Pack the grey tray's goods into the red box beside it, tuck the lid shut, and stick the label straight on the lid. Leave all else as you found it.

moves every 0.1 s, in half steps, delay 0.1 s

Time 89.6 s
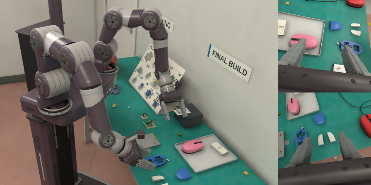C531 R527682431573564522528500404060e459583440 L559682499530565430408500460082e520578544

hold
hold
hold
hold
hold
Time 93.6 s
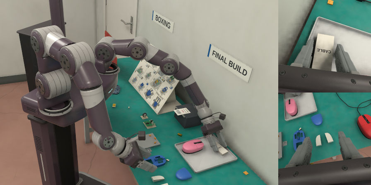C531 R528682430574564521528500404060e460583438 L616719492540567437415500447050e547629537

hold
L499498502500500500497
hold
L498498499500500500497
hold
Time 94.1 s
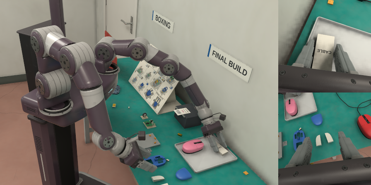C531 R528682430574564521528500404060e460583438 L617719492540567437415500447044e547630537

L498498499500500500497
L498498501
L498498501500500500497
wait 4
L498498499500500500497
hold
hold
L498484501
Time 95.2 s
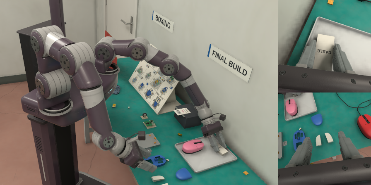C531 R528682430574564521528500404060e460583438 L617719492540567437415500447039e547630537

L498466501
L494438500
L487416500
L468418503500502500500
L446432505500506500500
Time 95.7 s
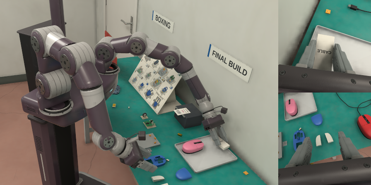C531 R528682430574564521528500404060e460583438 L616707492540567437416500446039e546617537

L425448507500508500500
L408460508498508499500
L399466509498510499500
L399468509498510501500
L402468508498510501500
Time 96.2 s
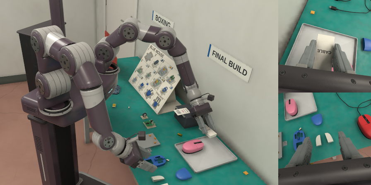C531 R528682430574564521528500404060e460583438 L595693494537566435413501451039e537596539

L399468509498510499500
L399468509498510499500
L403468508498510501500
L420474507498508501500
L442482505
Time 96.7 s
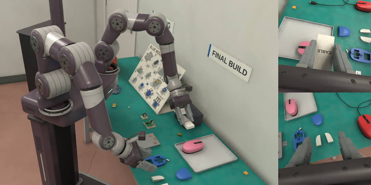C531 R528682430574564521528500404060e460583438 L568684497532564431409501458039e525582542

L468490503499504502500
hold
hold
hold
B499501501
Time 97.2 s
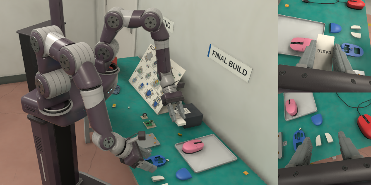C531 R528682430574564521528500404060e460583438 L561682497530564430408500460039e521579542

B492505507
B480512517
B468520527
B460525534
B457527537
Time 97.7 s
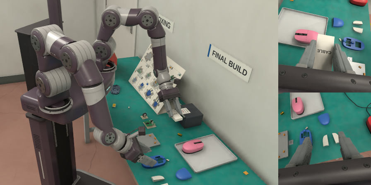C531 R527682441572564525532501405060e458583448 L557682510533565431410500456039e514579555

B459525535
B467520528
B480512518
B493504507
hold
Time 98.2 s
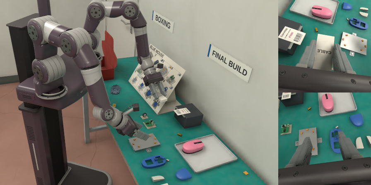C531 R520681473570564533543499410060e454583469 L542681545541564435416500446039e497579582

hold
hold
hold
hold
hold
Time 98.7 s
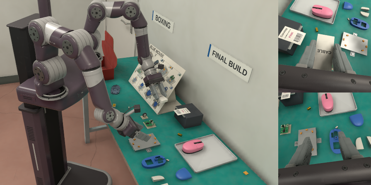C531 R522682472569564533543500410060e454583469 L543682544541564435416500446039e497579582

hold
R523508507499500502506
R547516516499502504500
R570526525496502505500
R585532530496502505500
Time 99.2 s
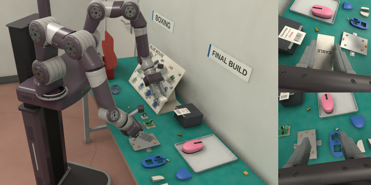C531 R527684474568565533543501410066e457585470 L543682544541564436416500446039e497579582

R593534532496502505500
R595534533496502505500
R595534533496504505500
R595534533496504507500
R595532533496502507500
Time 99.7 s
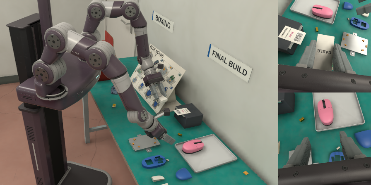C531 R553694483565570530541500409066e475597476 L543682544541564436416500446039e497579582

R593532532496502505500
R574526524497504503500
R551516518
R526506510
hold
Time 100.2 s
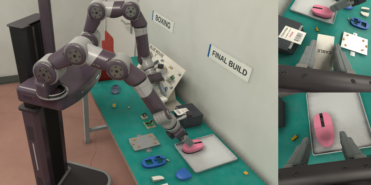C531 R575702490561574527540500408066e491609481 L543682544541564436416500446039e497579582

R498498499500500500500
hold
hold
hold
R498498499
R506508502500498500506
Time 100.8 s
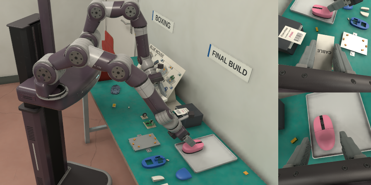C531 R576702491561574527540500408066e491610481 L543682544541564435416500446039e497579582

R520528508500494500500
R529540513500492500500
R531540514500494500500
R527538514501496498500
R523534513
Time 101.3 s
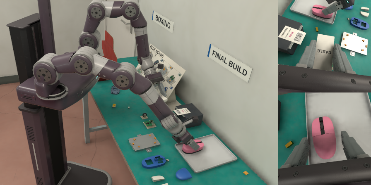C531 R582710493559575529544500410072e496620481 L543682544541564435416500446039e497579582

R520528510
R514520508
R507510504
R502502501
hold
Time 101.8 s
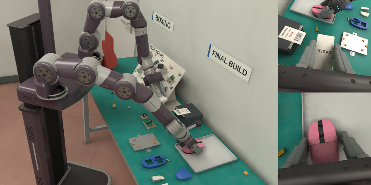C531 R587718496560574530545500411072e498632483 L543682544541564435416500446039e497579582

hold
R498498499500500500497
hold
hold
R496496501500500500497
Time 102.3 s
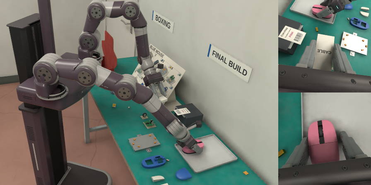C531 R587718496560574530545500411069e498632483 L543682544541564435416500446039e497579582

hold
R496498499500500500497
hold
R498498499500500500497
hold
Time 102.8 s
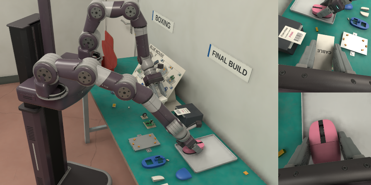C531 R587718496560574530545500411063e498632483 L543682544541564435416500446039e497579582

R496498501500500500497
hold
hold
hold
hold
R498484499
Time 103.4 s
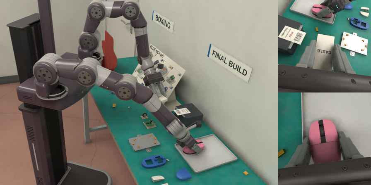C531 R587718496560575530545500411061e498632483 L543682544541564435416500446039e497579582

R498466499
R494436498
R487414496501500498500
R467418490
R446434484501500498500
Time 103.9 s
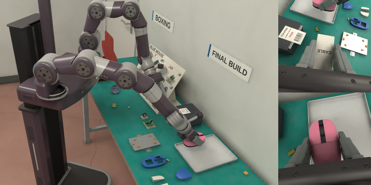C531 R586703495560574530545500410061e497619483 L543682544541564435416500446039e497579582

R426452476503500497500
R411466469504500495500
R405472467504500495500
R405476469503500497500
R403476469503500497500
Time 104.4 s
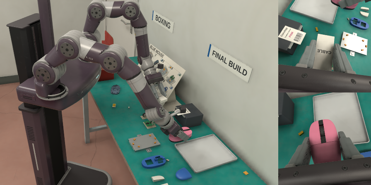C531 R564692487564571531544500410061e485599478 L543682544541564435416500446039e497579582

R403474469504500495500
R405474467504500495500
R407474468504500495500
R405474467504500495500
R409476470
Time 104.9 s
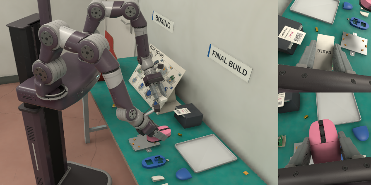C531 R538686478568566532543500410061e468588472 L543682544541564435416500446039e497579582

R425480477503498497500
R448486484
R473494492
R490498499500500500500
hold
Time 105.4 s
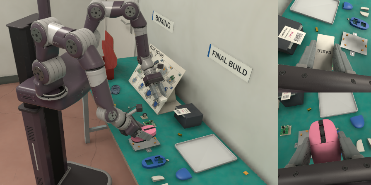C531 R524682473569564533544500410061e458582468 L543682544541564435416500446039e497579582

hold
hold
B495502503
B485504509
B474507516
B464509522
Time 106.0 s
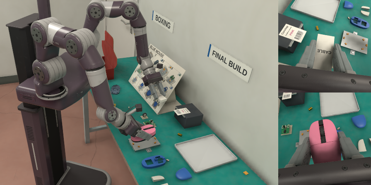C531 R523683475568565534545500411061e456582470 L541682546542565436417500445039e494579585

B456511527
R497496503 B449513531
B443515535
B439516537
B437516539
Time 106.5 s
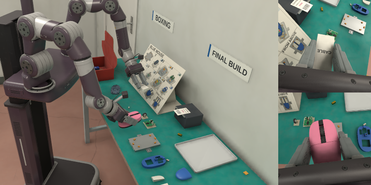C531 R506682500564564541554500416061e440582487 L516682573549564441423500436039e465579605

B438515539
B439515538
B442514535
B448513532
B455512528
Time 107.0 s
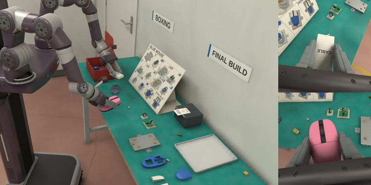C531 R479682530558564550566500425061e417582507 L479682604557564449433500426039e424579628

B462510523
B472507517
B483505511
B492503505
B498506506
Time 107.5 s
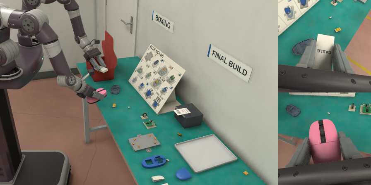C531 R462681544554564555572500430061e403582517 L456681618561564453439500420039e401579637

B498517514
B495530524
B492542534
B490551542
B489557547
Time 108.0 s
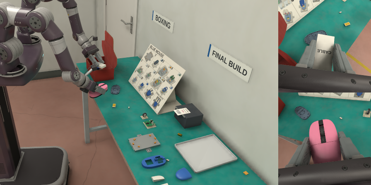C531 R462682564549564559576500436061e403582534 L450682637564565458445500416039e392579654

B488559548
B488559549
B489555546
B490550542
B491542535
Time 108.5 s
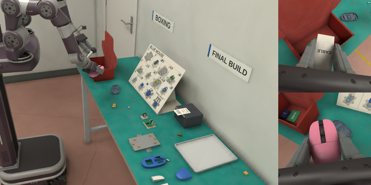C531 R450682618538564566587500451061e399582577 L426682688571564470461500408039e366579693

B494531526
B497518515
hold
hold
hold
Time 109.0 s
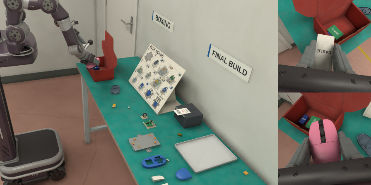C531 R442682642532565569591500458061e394582595 L411682709573564476469499405039e352579708

hold
hold
hold
hold
hold
